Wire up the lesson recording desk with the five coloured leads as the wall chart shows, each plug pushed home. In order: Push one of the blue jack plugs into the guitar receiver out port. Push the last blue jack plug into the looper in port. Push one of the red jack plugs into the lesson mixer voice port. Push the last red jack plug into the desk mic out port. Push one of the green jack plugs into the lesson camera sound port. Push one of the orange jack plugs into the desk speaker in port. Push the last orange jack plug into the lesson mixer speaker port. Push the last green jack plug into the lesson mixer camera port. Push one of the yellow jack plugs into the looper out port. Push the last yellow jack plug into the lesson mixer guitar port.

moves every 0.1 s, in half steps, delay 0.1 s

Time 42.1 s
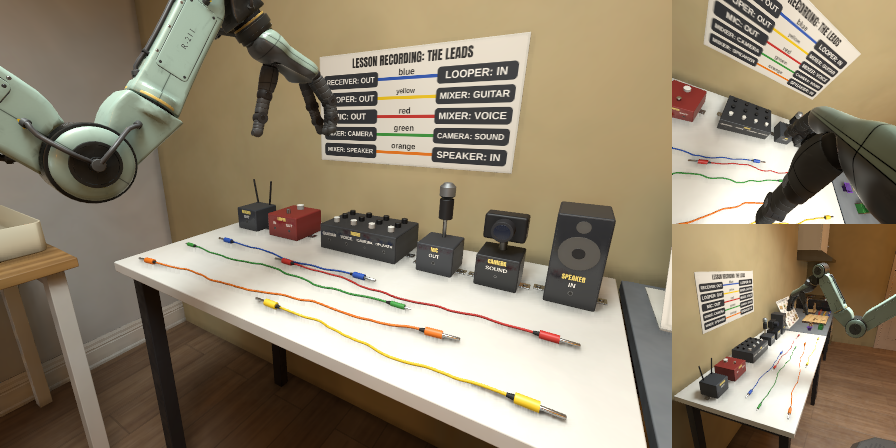C517 R479509429500600500585500553115t519487648i527625649m505626650r484626645e418518369

hold
Rm500498500
Ri497500500m500477498r500488501
Ri495500500m501448482r500451492
Ri493500499m502436455r502430465
Rm502454450r503441438
Rm502481465r503473446
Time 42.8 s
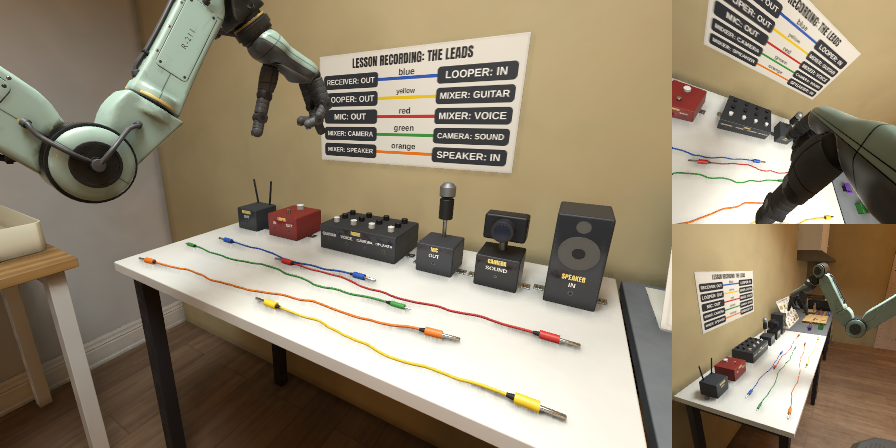C517 R479509429500600500585500553083t519487647i520622650m507557608r486553610e418518369

Rr501495471
Rm500499493r500500491
Rm500500494
Rm500500496r500500499 B500500503
B500500510
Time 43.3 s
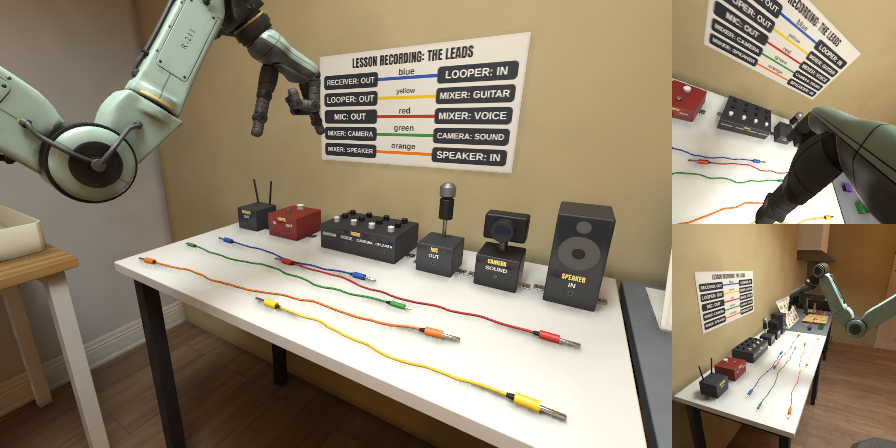C517 R479509430500600500585500553081t520487647i520621650m508553590r487548580e418518370

B501500519
B501500529
R497500504 B501500538
B502500545
B502500551
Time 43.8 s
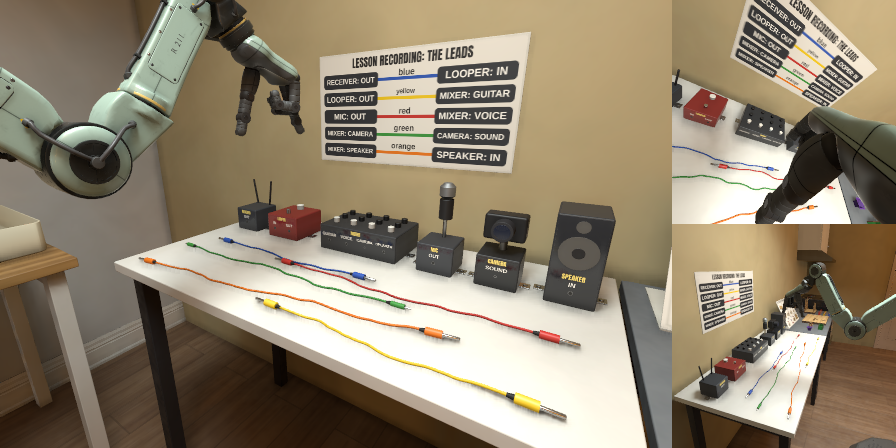C517 R463509445500600500578500563081t520487647i520621650m508553590r487548580e410518378

B502500556
B502500560
R498500500 B503500563
B503500564
B502500563
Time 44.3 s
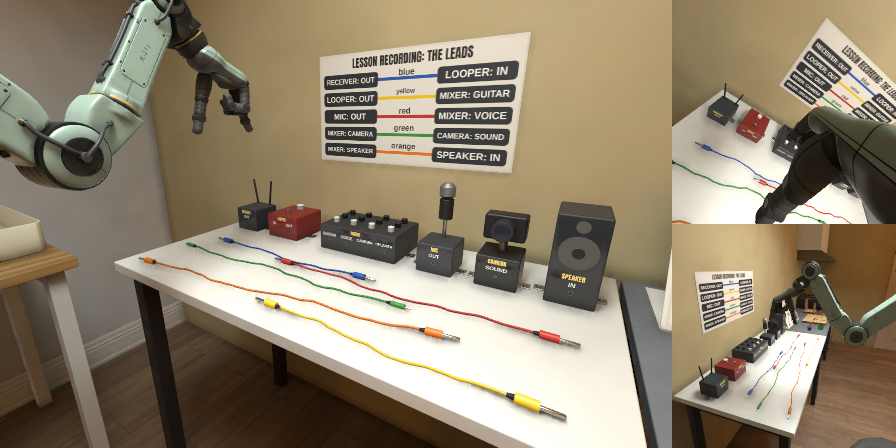C517 R429509468500600500561500579081t520487647i520621650m508553590r486548580e393518390

R500500500 B502500560
B502500557
B502500552
B502500545
B502500538
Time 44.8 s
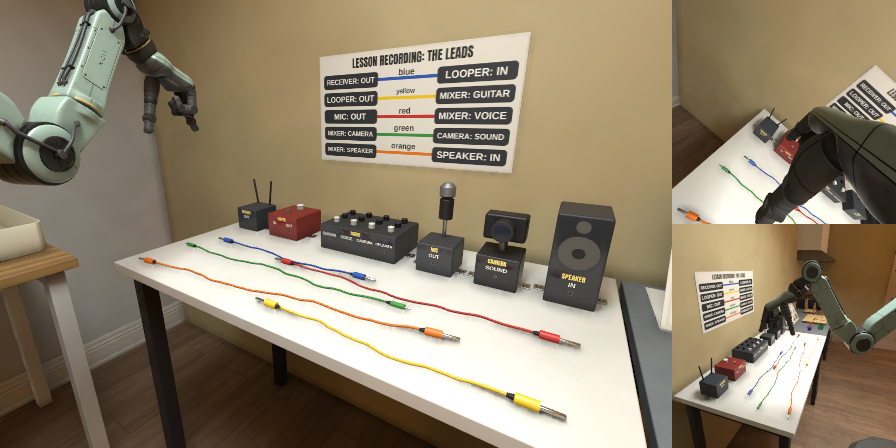C517 R393509482500600500543500590081t520487647i520621650m508553590r487548580e375518398

R502500498 B501500530
R504498499 B501500521
B501500511
R504500499 B502500504
B510500501
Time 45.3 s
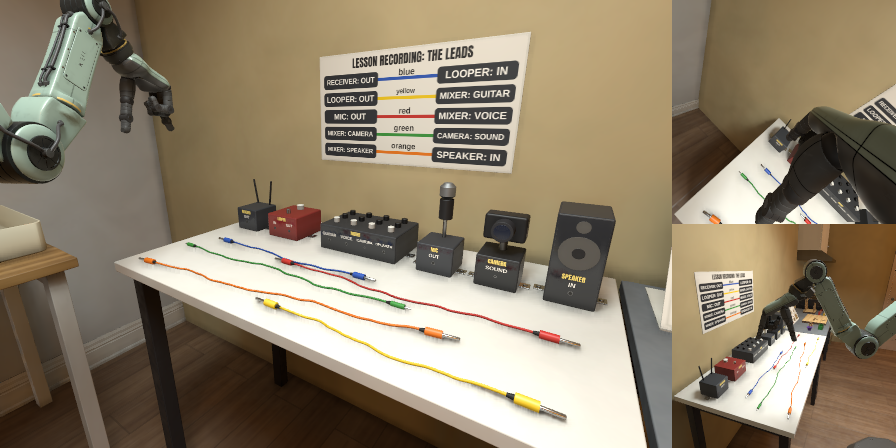C517 R382509484500600500537500593081t520487647i520621650m508553590r487548580e369518400

B522500502
B534500504
B543500506
R501504508 B549500507
B553500508
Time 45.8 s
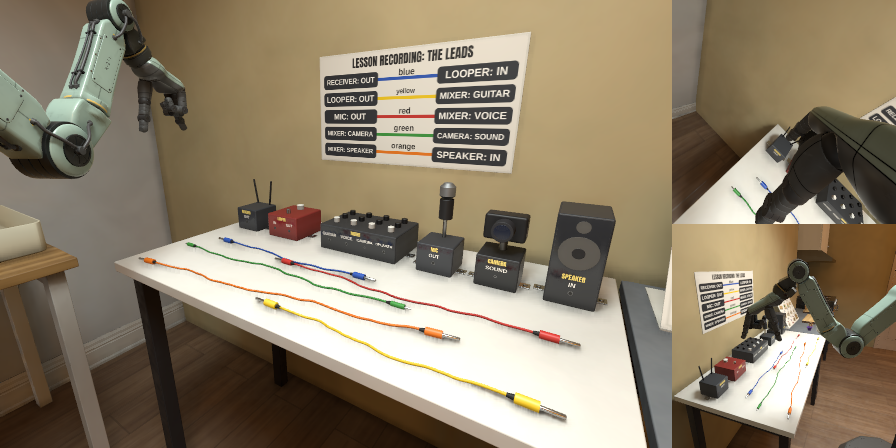C517 R387509503500600500535500594081t520487647i520621650m508553590r486548580e375518418

B554500508
B551500508
B545500507
B538500505
B527500504
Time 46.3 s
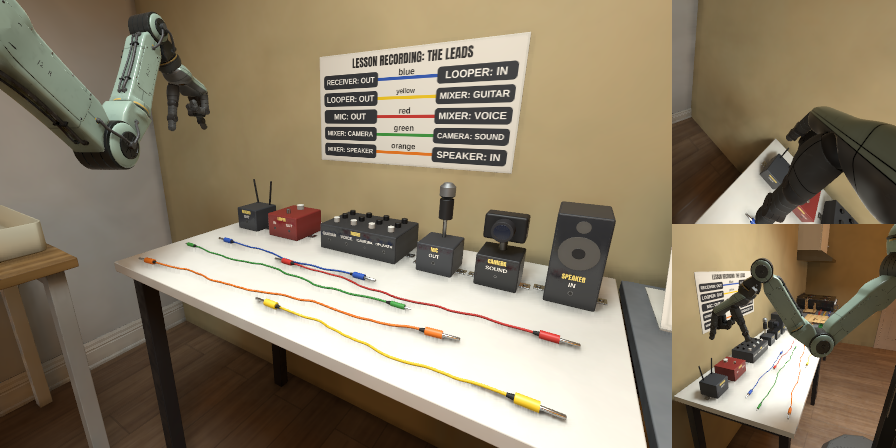C517 R391509529500600500533500594081t520487647i520621650m508553590r487548580e381517444

B515500502
hold
hold
hold
hold
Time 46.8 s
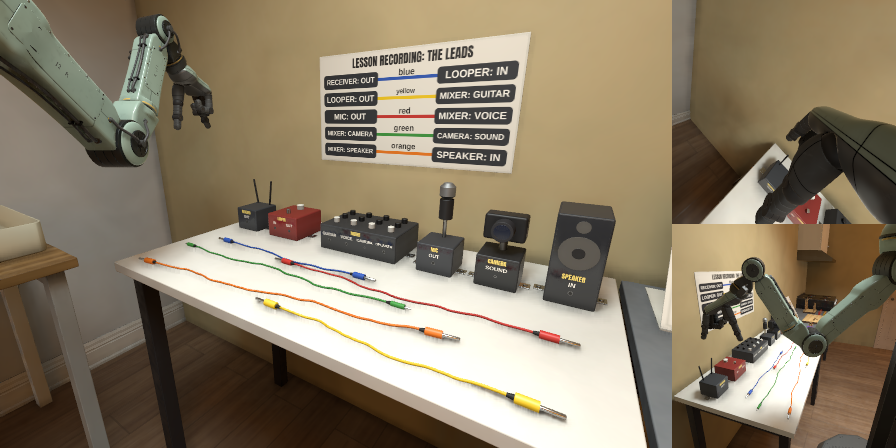C517 R391509532500600500532500595081t520487647i520621650m508553590r487548580e382517447

hold
hold
hold
hold
R505512495502504502500t500503501i500498500
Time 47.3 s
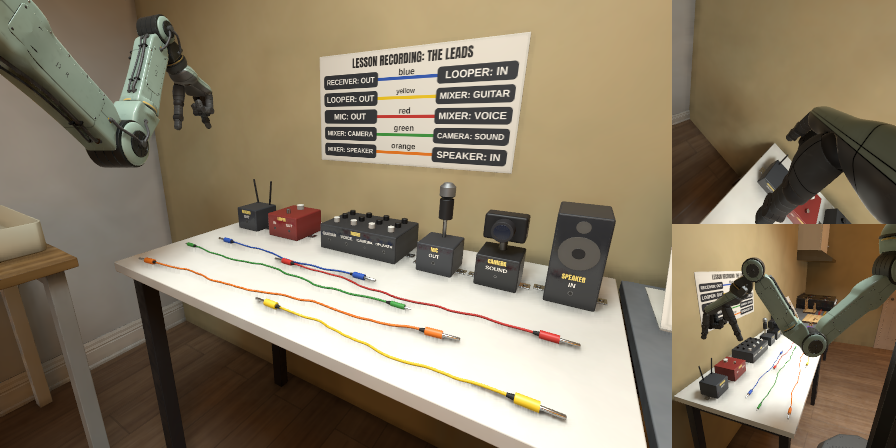C517 R392509532500600500532500595081t520487647i520621650m508553590r486548580e382518447

R512528490501508504500t500506501i500494500
R517546483503512509500t500509501i500492500
R521556475504516511500t500510500i500493499
R523562474505518509500t500510500i500493499
R523562475505518509500t500511500i500492500
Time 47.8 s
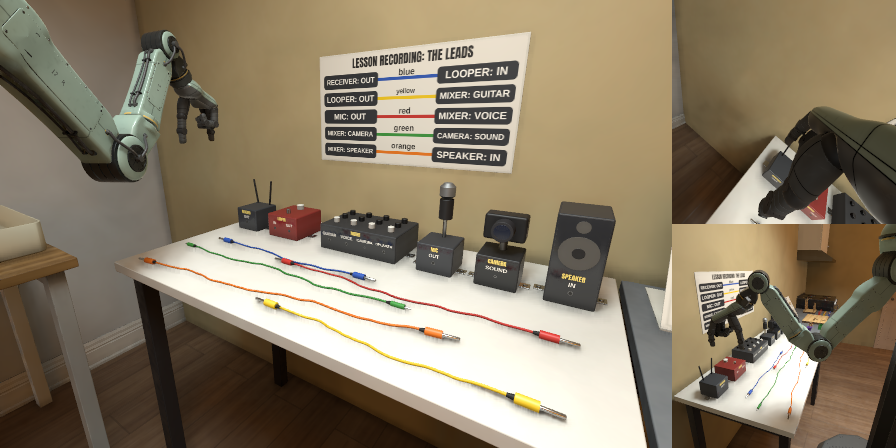C517 R396522527493600504544500590062t520500649i520609650m508553590r486548580e384527437

R521564475506516511500t500511500i500490496
R521566475507516509500t500510497i500489490
R521566475505516509500t500510490i501490485
R521564475507516509500t501511483i502491485
R521564475507516507500t502508484i502492491
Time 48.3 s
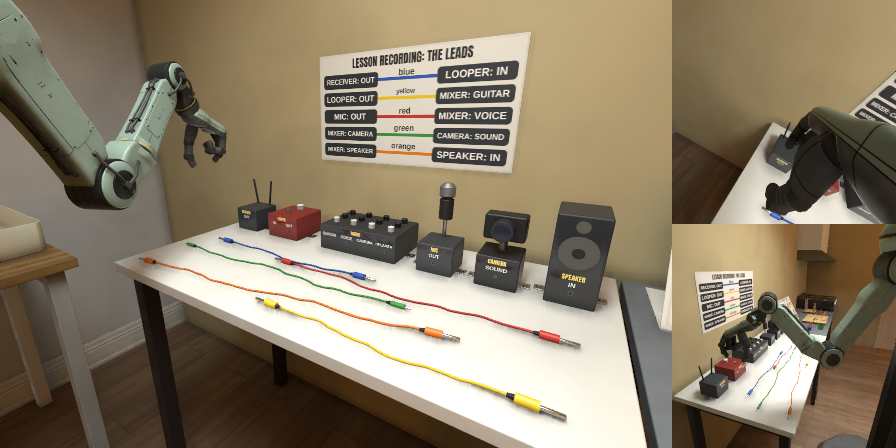C517 R402540521484598511558500582035t520518639i521591634m508553590r486548580e385537421

R518566477507516507500t502507490i501497496
R518566477507516507500t501505496i500498499
R520566477507516507500i500497500
R520566477507516507500
R518566477507516507500
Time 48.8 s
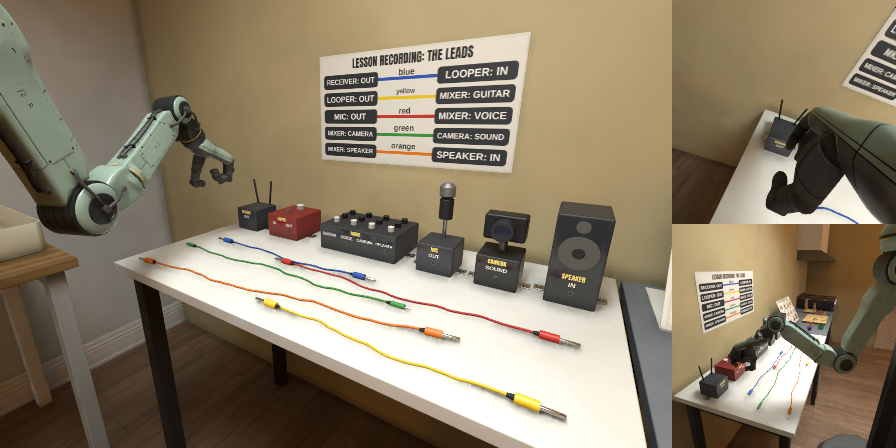C517 R406556516480596519568500573024t522526629i522585631m508553590r486548580e384543407

R518566477507514505500
R516566478507514505500t500503499i500497499m500500499r500500499
R516566478507516505500t500501500i500500499m500499500r500501500
R518566479507514505500i500500499m500499500
R516566478507514505500t500501500i500501500m500500501r500500501
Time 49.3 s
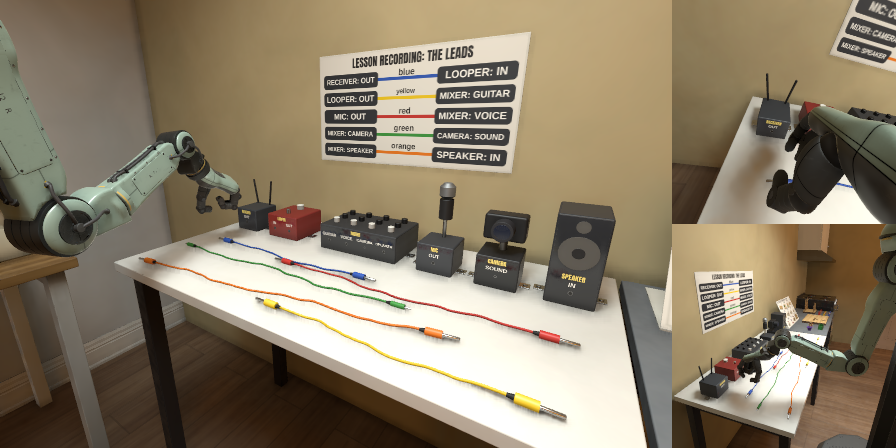C517 R411577509477593529579500562021t522527629i523583630m508552590r486549580e381547391

R514560480508514503500t500501500m500501500
R511548484506510503500
R508532489504506503500
R505516495502504500500
hold
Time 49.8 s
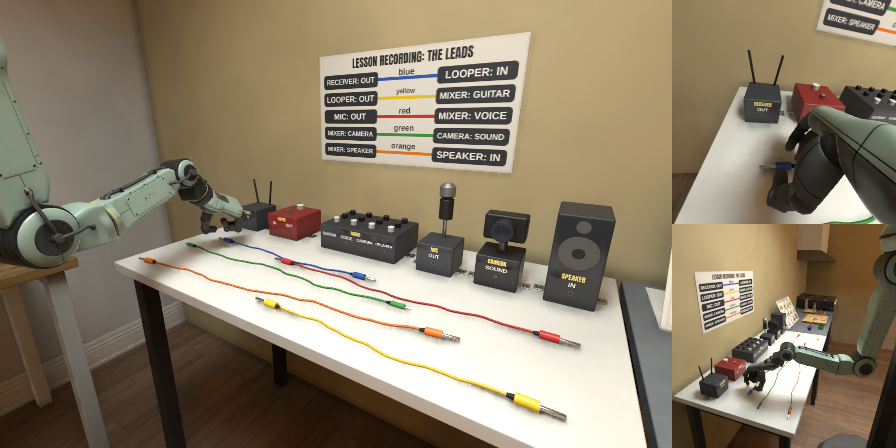C517 R414588506476591535584501555021t522528629i523584630m508553590r487548580e380548384

hold
hold
hold
R506510503500498500500t500503500i500497500
R513522506502494500500t500505500i500496501
R517532507502492500500i500496501
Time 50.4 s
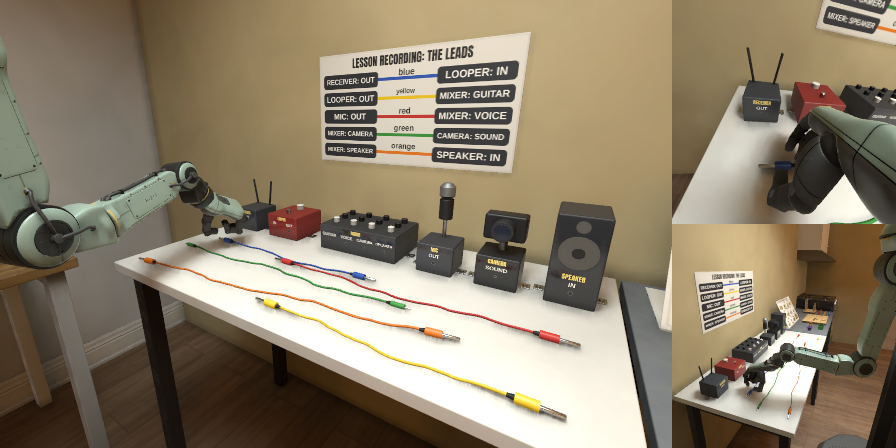C517 R415590506476591535582500557017t522531629i523581630m508553590r487548580e380548384

R517538505500492500500t500503500i501495500
R511534504t500502500i501494500
R504526501500498500500t500502500i501494500
R500514498t500502500i500495500
R500504498t500503500i501495500
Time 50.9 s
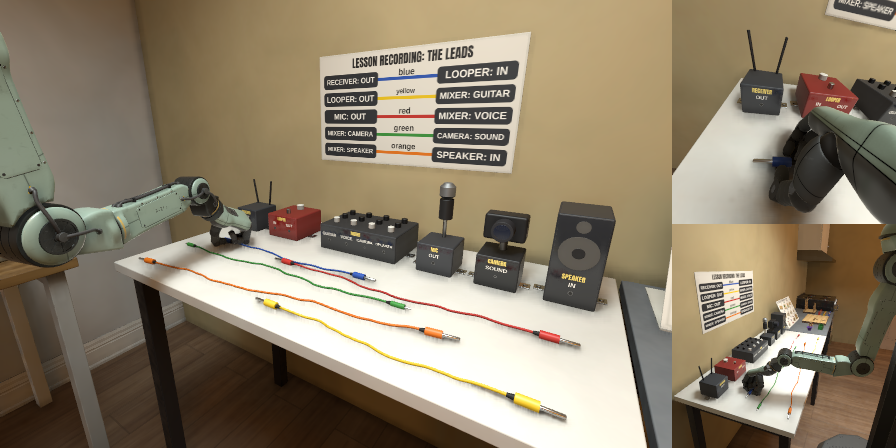C517 R418598507474590534580500560009t523535629i524573631m508553590r487548580e381548386

Rt500503500i501495500
Rt499503500i500495500
Rt499503500i500494500
Rt500502499i501496498r500500499
R500504500t501508496i502492495m500500497r500500497
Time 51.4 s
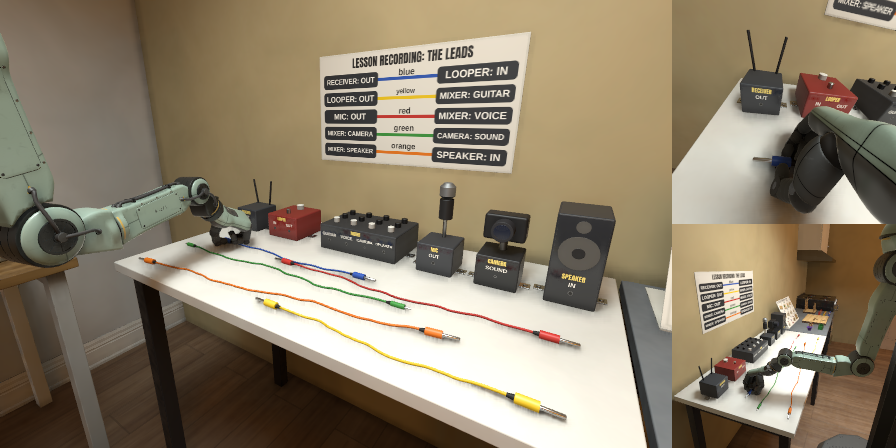C517 R418598507475591534580500560004t523538629i524568632m508553590r487548580e381548386

R500502500t501514493i503487491m500499496r500500496
R500488500t501514493i502487492m500500496r500500496
R500472500t500512495i501490495m500500496r500500496
R498452502500506500500t500507497i500495498m500500496r500500497
R495442503498512502500m500500496r500500497
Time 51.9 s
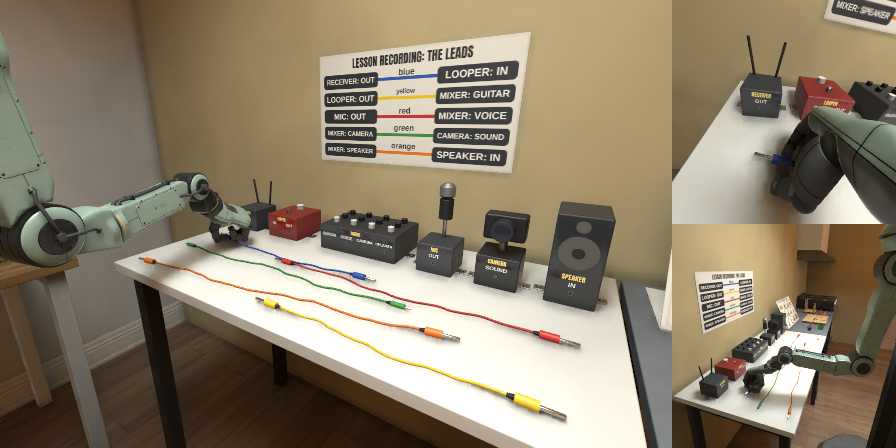C517 R418592507475591534581500558002t523539628i525566630m508553583r487549574e381548386

R491458505497520504500i501493498m500500496r500501497
R489482506495530503500t501509496i502492496m500500496r500501497
R489492506495534503500t501511495i502490495m500500497r500501497
R490494508495534503500t501513494i502489494m500501497r500501497
R490496508495534505500t501514493i502488493
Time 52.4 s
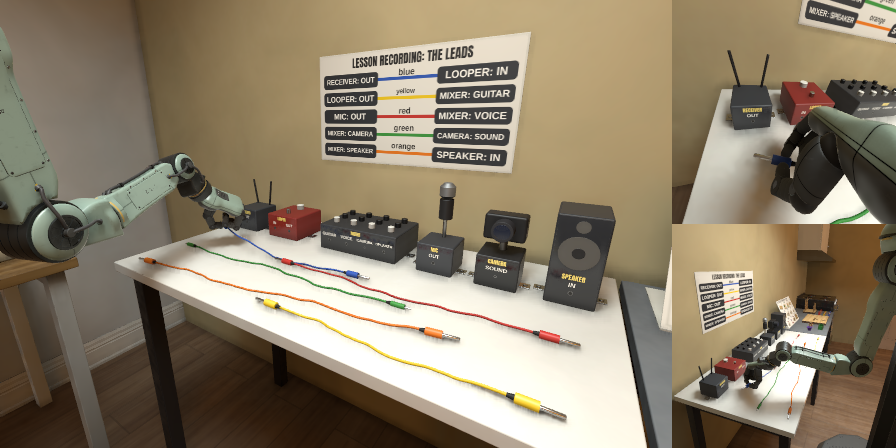C517 R416586509482591537594504534002t523539629i525566630m508553578r486550569e380547390

R490496508495534505500t502516492i503487492m500501498r500501498
R492496511495532505500r500502499
R492498513495532505500t502517492i503486492
R491498515497534506500
R494500513497534506500
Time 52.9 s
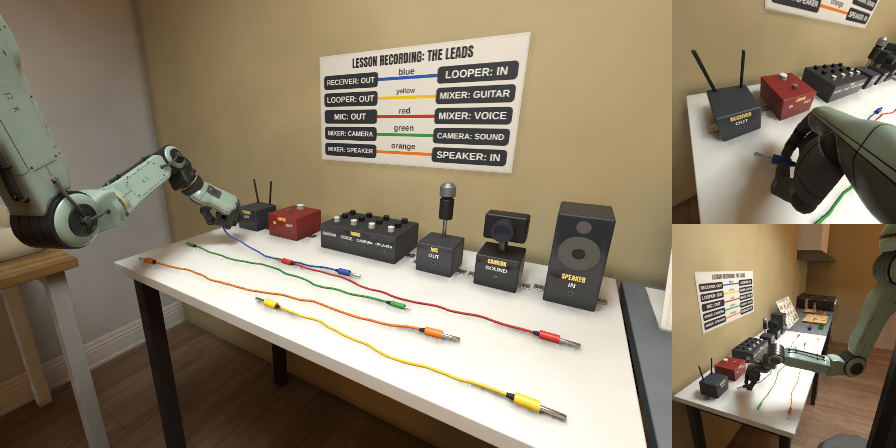C517 R414585512490591539599510501002t523539629i525566630m508554576r486552567e379545401

R494500513497532506500
R495500515497532506500
R495502517497534506500
R497502520497534506500
R499502520499534506500
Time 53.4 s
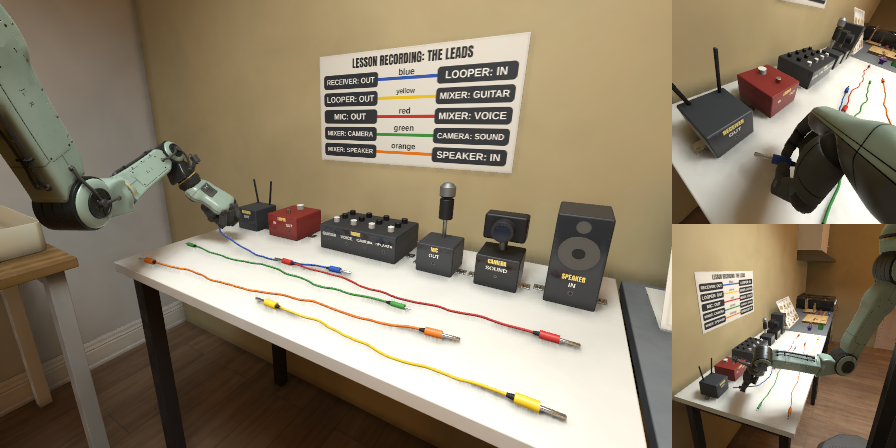C517 R413586516498592539594515469002t523539629i525566630m508554576r486552567e379541414

R499502520499534506500
R499502520499532506500
R501504520501530506500
R502514523501526506500
R506522523499520504500
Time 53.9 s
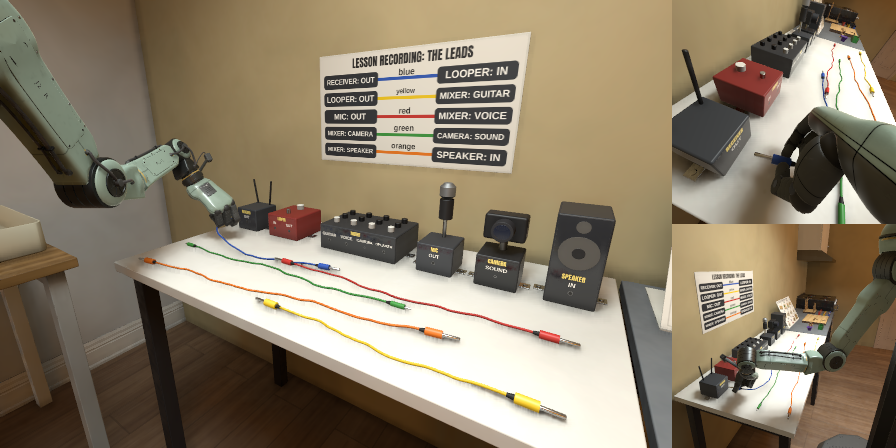C517 R413588522505592540579521443002t523539629i525566630m508554576r486552567e379533428

R509524518500512502500
R508522512
R503512505
R500502502
Rt501515493i502487494
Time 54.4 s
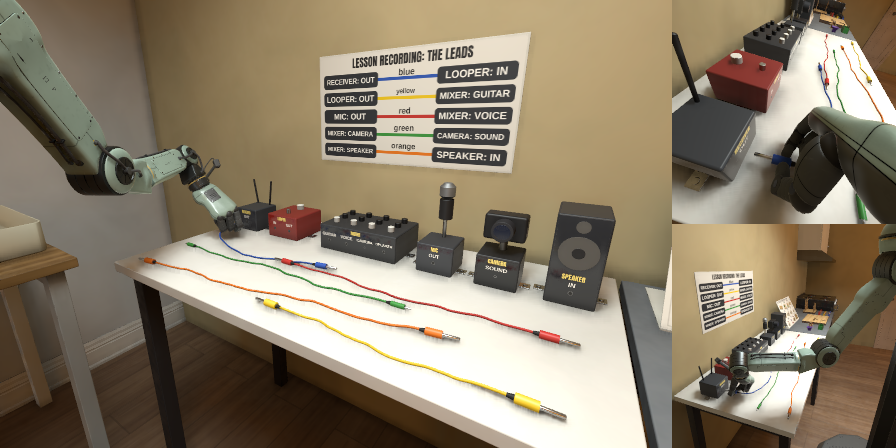C517 R415592525506592539576521439002t523539629i525566630m508554576r486552567e380530433

Rt501510495i502491496
Rt501508496i501493497
Ri501493497
hold
hold
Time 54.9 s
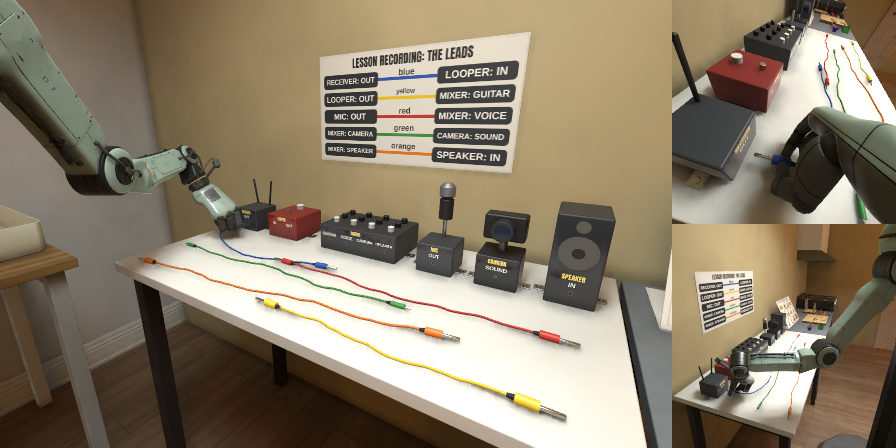C517 R414592525506592539576521439002t523539629i525567631m508554576r486552567e380530433

hold
hold
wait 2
R503498505500504500500
R507498509498508500500
R510498512498508500500
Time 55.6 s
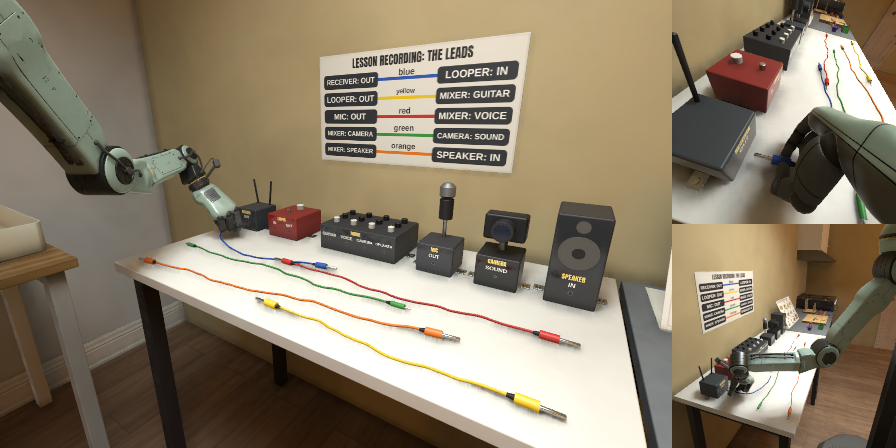C517 R415592526507592539575521437002t523539629i525567631m508554576r486552567e380528435

R512498512498508502500
R512498514
R510498514500502498500
R508500512503502496500
R508500514504504499500
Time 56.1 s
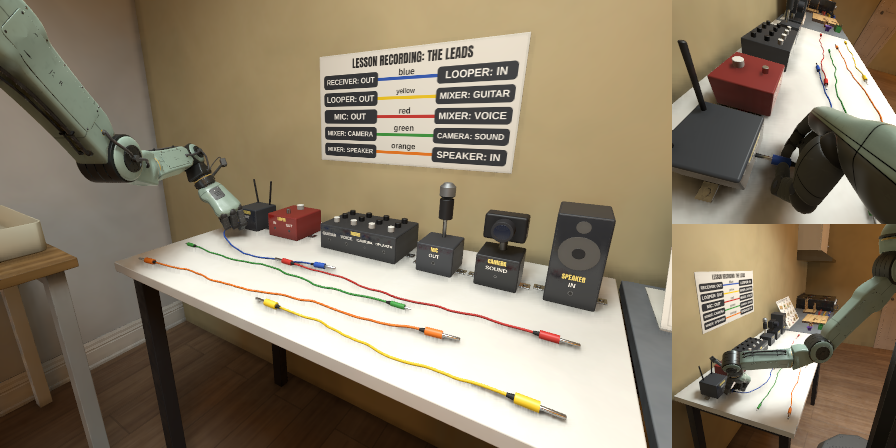C517 R418592529509592538572520433002t523539629i525567631m508554576r486552567e381524441

R508500512502506498500
R507500509500506498500t501509496
R506500511500506500500t502511495i502491495
R506498511500506500500t503512494i502489494
R505500507t503514493i502488493
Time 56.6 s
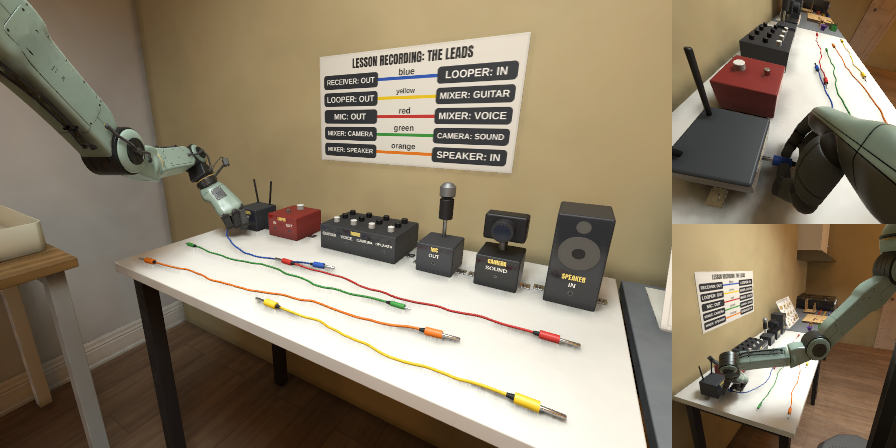C517 R419592532512592538568520430002t521539629i525567631m508554576r486552567e382520445

Rt504516493i503487493
Rt504517492i503485492
hold
hold
hold
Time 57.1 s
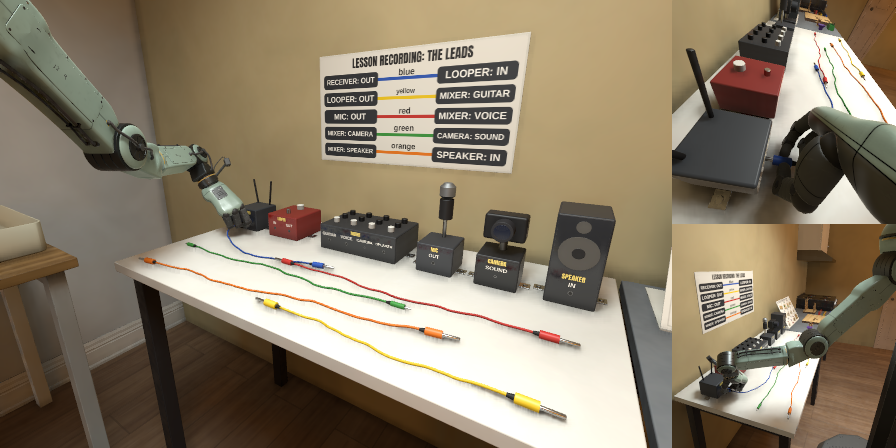C517 R420592533512592538568520429001t520540629i526566631m508554576r486552567e382519446

hold
hold
R502500498t503509496i501492496
R500500498t500501500i500499500
Rt500499500i500501500
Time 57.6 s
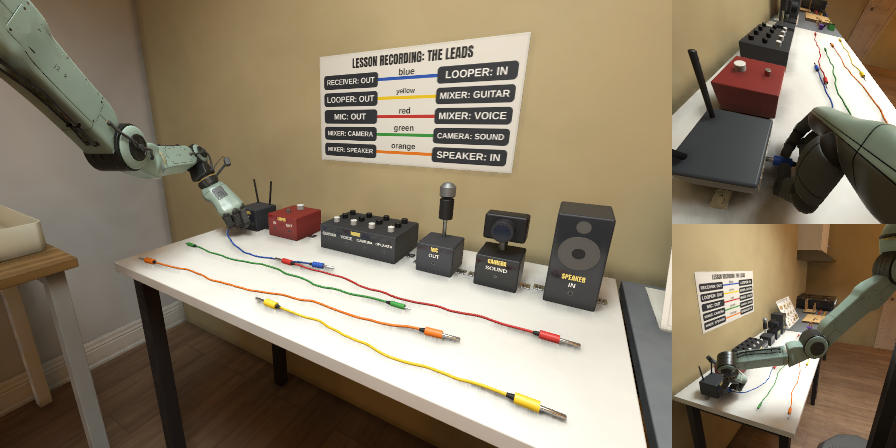C517 R420592533513592538568520429002t520539629i525566631m508554576r486552567e382519446

hold
Rt500499499i500501499
Ri500501500
R493502493t501495500i500505500m500500501r500500501
R488504486t502496500i499508500m500499506r500498505
R487504483t502499500m500498509r500499506
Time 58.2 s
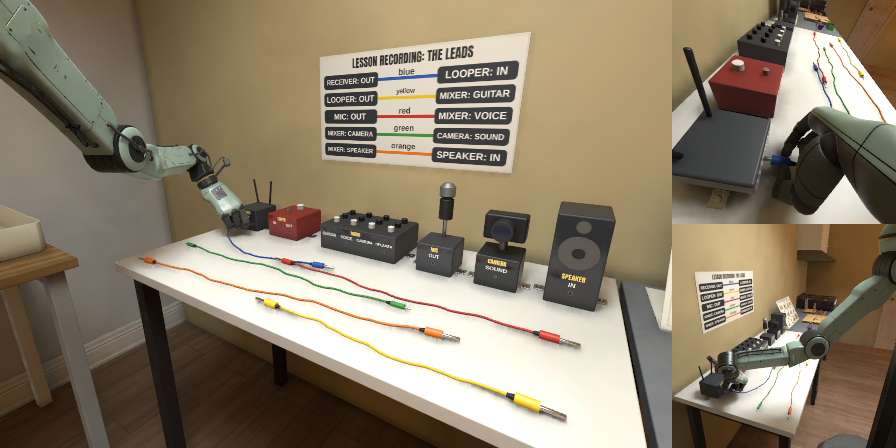C517 R419592531512592538568520429008t520535629i525571631m508554576r486552568e382520445

R487502483t501502500i499502499m500498509r500499506
Rt500503500m500500507r500499506
Rt500503500m500501505r500498505
Rr500498504
hold
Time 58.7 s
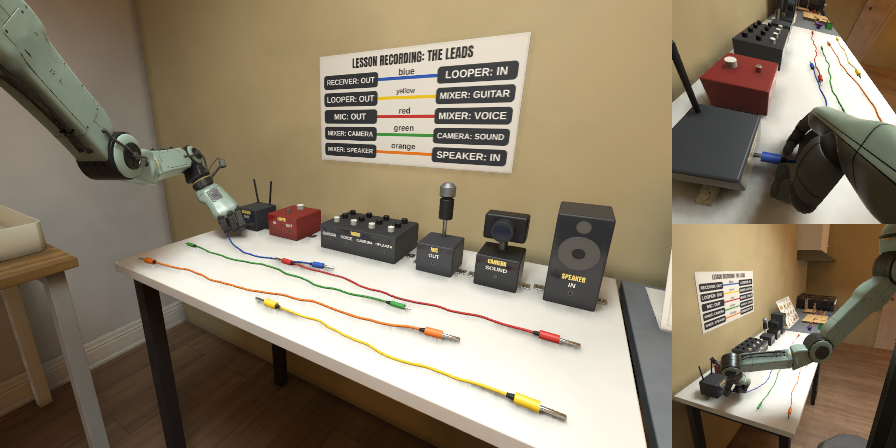C517 R417593529513592538568520429007t522538629i524575630m508553589r487549578e380523441

Ri500499500
R498500498t500503500i500495500r500500501
hold
R498500498t500504500i500495500
Rt500503500i500495500
Rt500503500i500495500
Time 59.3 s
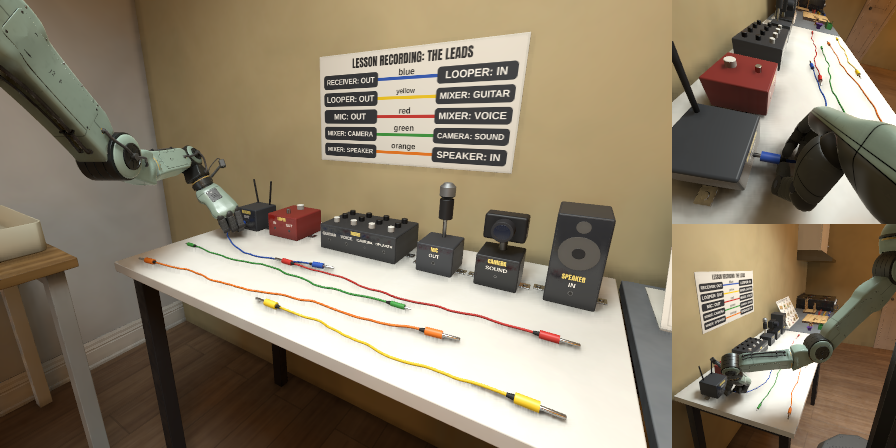C517 R416593528512592538568520429001t522541629i524569631m508553589r487548580e380524441

Rt500503500i500495500
R502500502t500504500i500495500
R501500504t500501499i500499499
R505500509t502509495i502492495m500500498r500500498
R509500516t503516491i503485490m500500496r500500496
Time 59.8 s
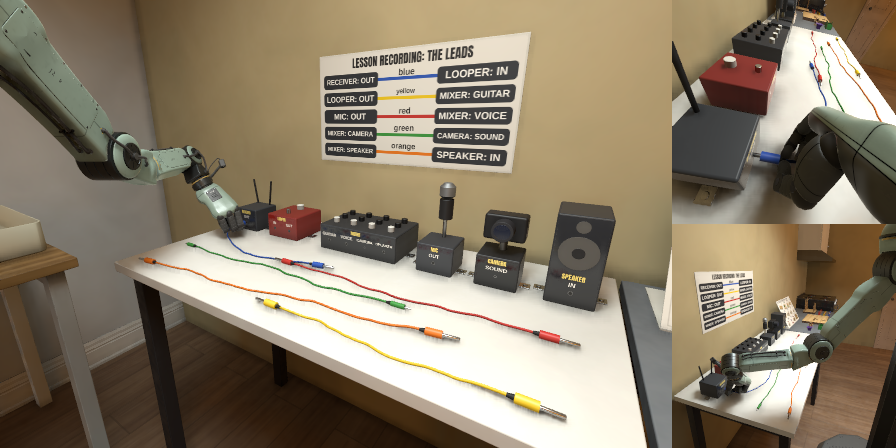C517 R417593529512592538568520429000t521544629i525566631m508553589r487548580e380523442

R513498520t504521488i504480487
R516496525t505519490m500500496r500500496
R518496527m500500496r500500497
R516498525i504480488m500500496r500500497
Rm500500496r500501497
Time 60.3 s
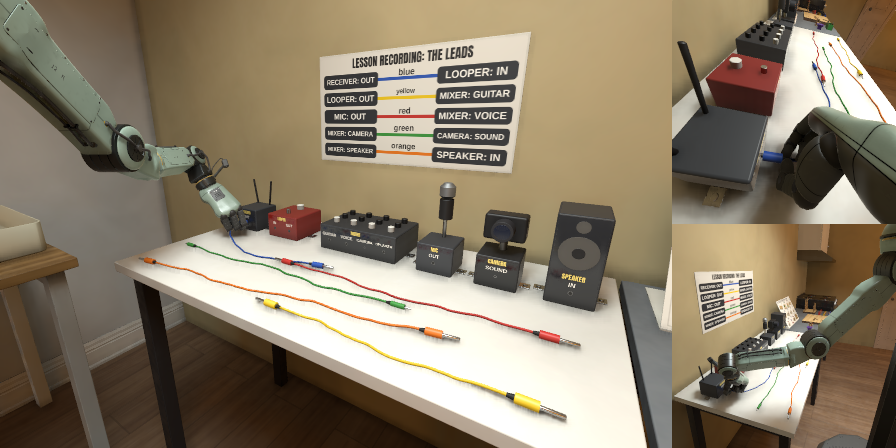C517 R419593532513592537568520429000t519547627i525565630m508553583r487548574e381519446

hold
Rm500500497r500501497
Rm500500497r500501497
hold
Rm500501498r500501498
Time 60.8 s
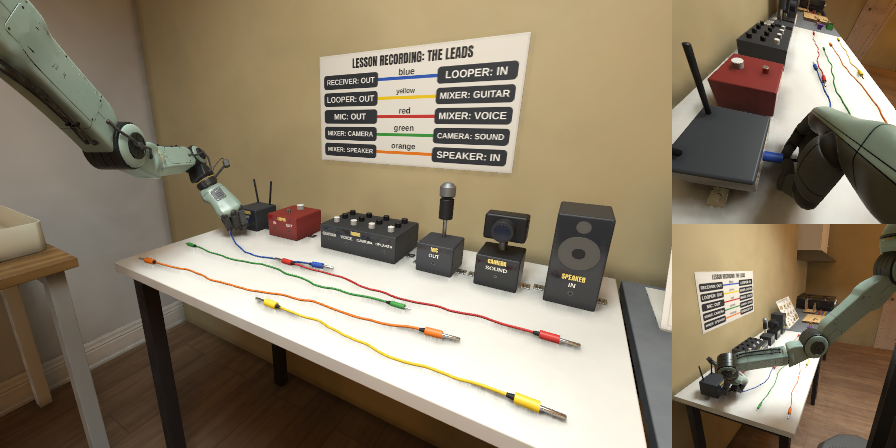C517 R419593532513592538567520429000t518547627i525565630m508553578r487550569e382519446

R508496514t506517491i504481488r500501499
R503496505t505509496i502489493m500500502r500500502
R496498497t504494501i499505498m500498508r500499506
R497498495t503486500i498517500m500500508r500500508
R498496498t503482502i498519500m500500505r500499507
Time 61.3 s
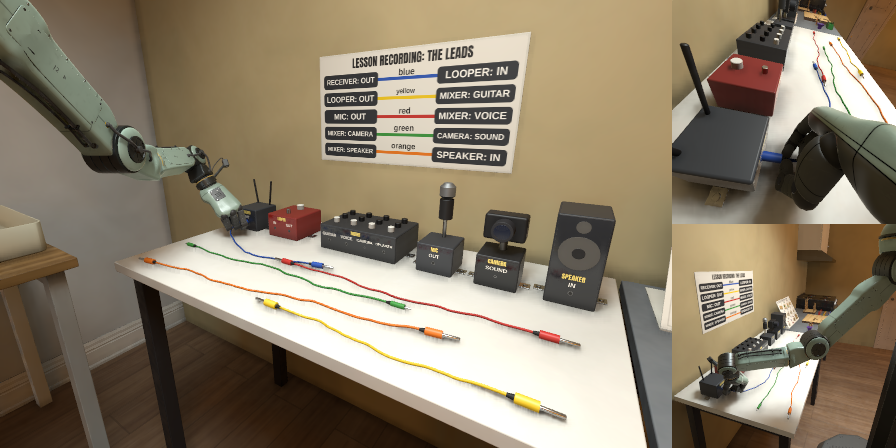C517 R418593531513592538568520429001t521542627i524571629m508552583r487550574e381521444

R499484496t502483502i498514501m500500503r500499506
R497472491t501492501i499505500m500499506r500498504
R506462477500504500500t500499500
R523458461498510498500i500499500
R548472447497516495500
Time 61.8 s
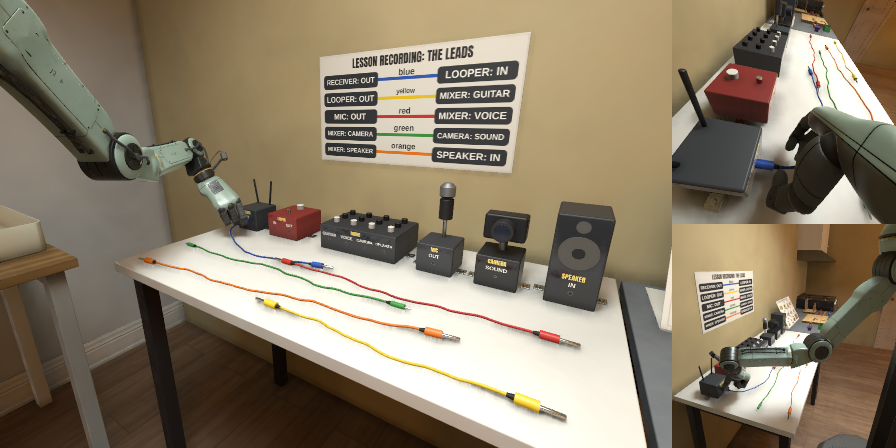C517 R420584526514592537565520427022t522528629i522585630m508552590r487548580e382525439

R565486438497520495500
R573496431497524495500
R575500432495524493500
R575500432495524493500
R573502429495524495500
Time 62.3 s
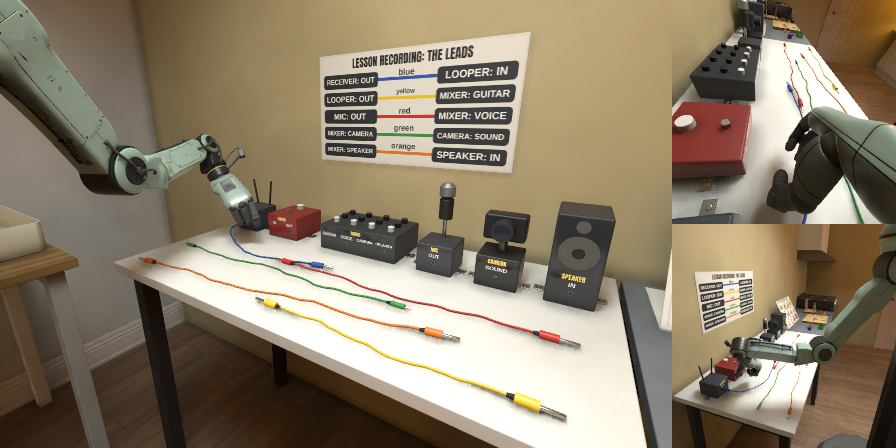C517 R440582508526592530549514414021t522528629i523584630m508552590r487548580e388531431

R573504431495524495500
R573506431493524495500
R574506434493524495500
R574508434495522495500
R572512433495522495500
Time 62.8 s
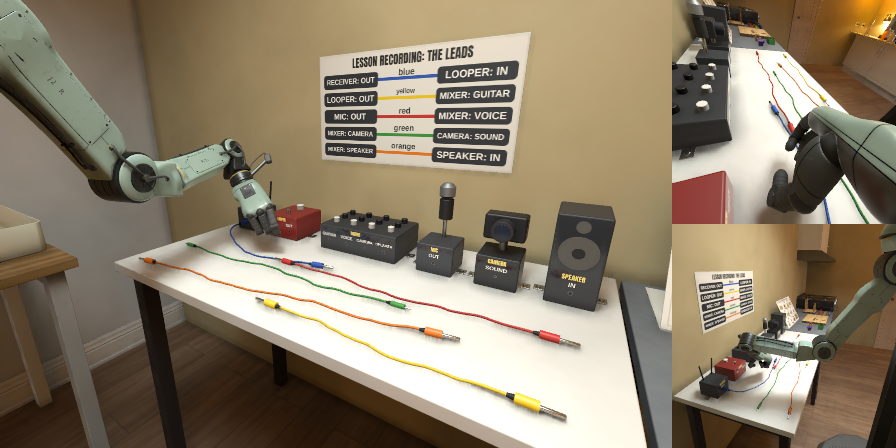C517 R461584488535592519529508405021t522528629i523584630m508552590r487548580e397533426

R570512433493524495500
R572514433493524495500
R572516437495522495500
R562514444494520497500
R553512452494516497500
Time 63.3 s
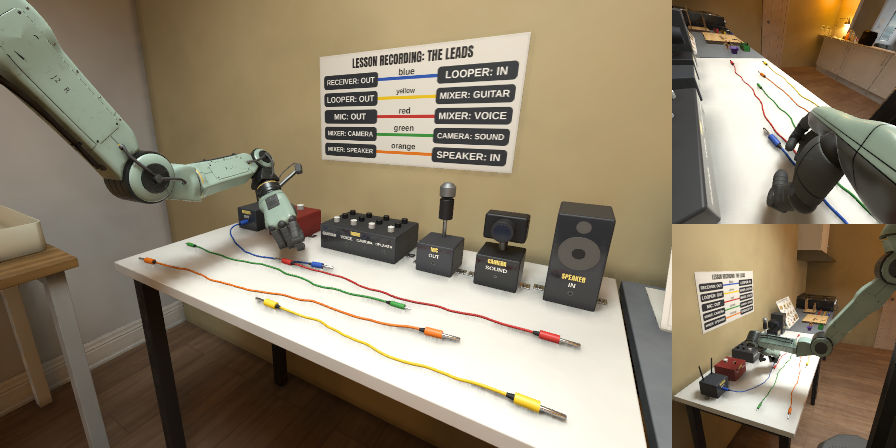C517 R481588470541591506509502400021t522528629i523584630m508552590r487548580e406531424

R538510466496512497500
R524506478498508498500
R510502488
R503500496
hold
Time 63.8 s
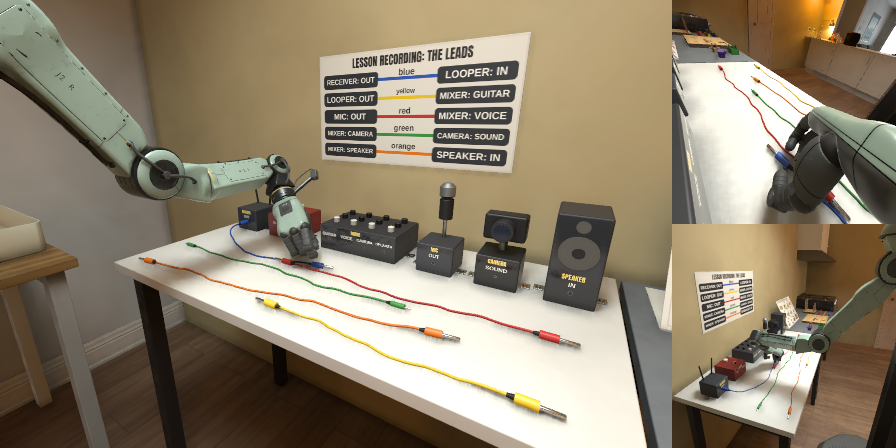C517 R487590464542591502502501400021t522528629i523584630m508552590r487548580e410530423

hold
hold
R499506496500504500500t500503500i500497500
R500512490500508500500t500504500i500495500
R500516486500510500500t500504500
R500518488500510500500t500503500i501496500
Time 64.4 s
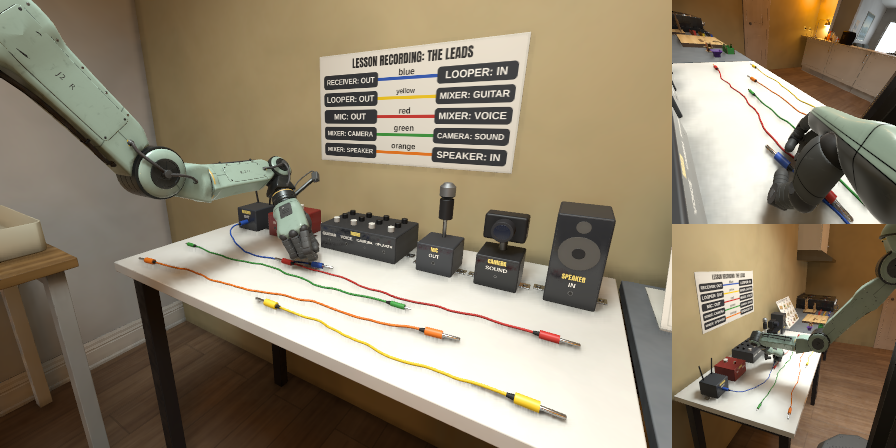C517 R487592462543591499497501400015t522532629i523580630m508552590r487548580e411529424

R500520490500508502500t500502500i500497500
R499522494500506502500t500502500
R501522496500504500500t500499500i500500501
R500520498t500502499i500497499m500500498r500500499
R500512500t500501500i500499500m500501500r500501500
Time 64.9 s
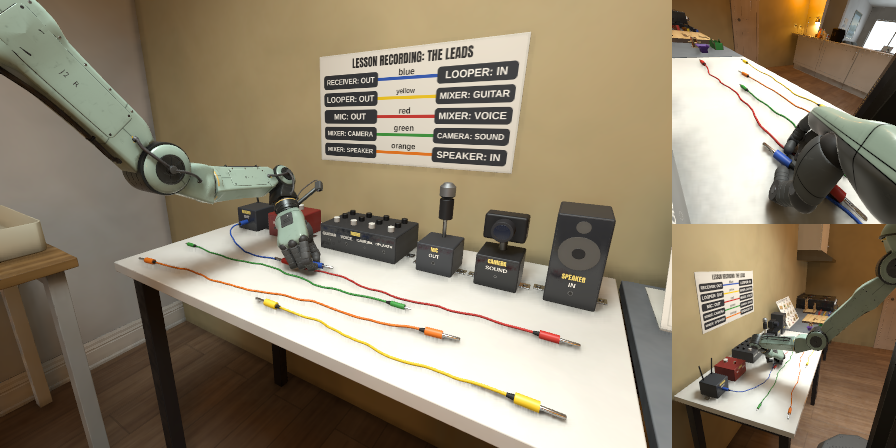C517 R487597460542591497492500400012t522534628i524577630m508552590r487548580e413527425

Rt500501500
Rt500503499i500496500m500500498r500500498
Rt500501500i500501501m499500500r500499500
Rt500502500i500499501
Ri500502502m500500501r500500501
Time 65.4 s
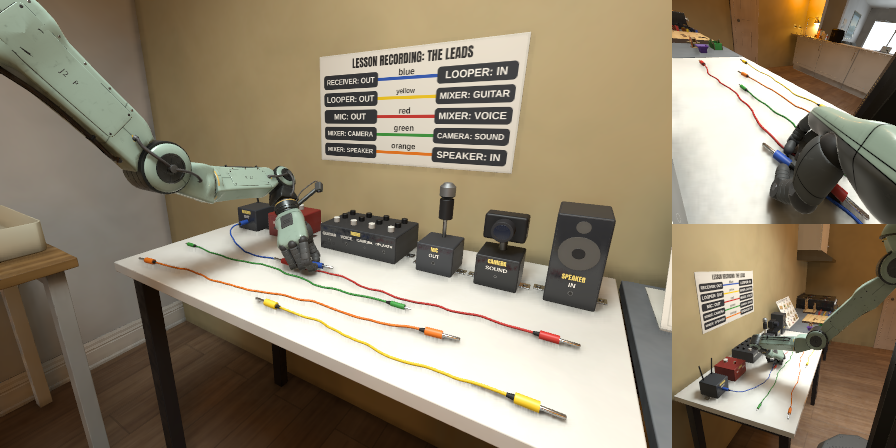C517 R487597460542591497492500400009t522537628i524576629m508553589r487548579e413527425

R500508502t500504501
hold
Rt500503500i499501501
hold
Rt500502499i499501501
